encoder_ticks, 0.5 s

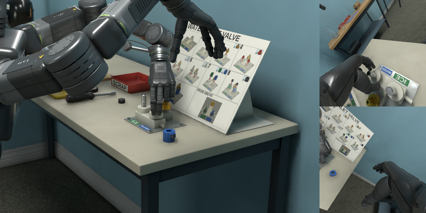R joints 125 48 -80 90 -85 85 -158, 541 -220 282, 0 0 -100, 92 38 0, 96, tips 15 -12 123, 21 106 124, 4 106 125, -13 107 122, -28 104 102. L joints 117 33 -110 91 134 -55 -53, 492 52 62, 0 1 -100, 10 99 1, 47, tips 15 -16 125, 24 -78 125, 6 -78 125, -10 -41 64, -21 -38 58. Torso joints 197. Camera 261 -1452 564, 15 94 -31, 99 -16 1
3466,2599,1136,3067,1075,3011,251,96,15,-12,123,21,106,124,4,106,125,-13,107,122,-28,104,102,3375,2420,798,3080,3577,1420,1441,47,15,-16,125,24,-78,125,6,-78,125,-10,-41,64,-21,-38,58,197

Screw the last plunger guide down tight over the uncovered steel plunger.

3463,2598,1140,3066,1073,3012,251,96,15,-12,123,21,106,124,4,106,125,-13,107,122,-28,104,102,3647,2341,479,3300,3305,1806,2238,48,16,-15,125,23,-78,125,6,-78,125,-10,-40,66,-21,-39,59,197
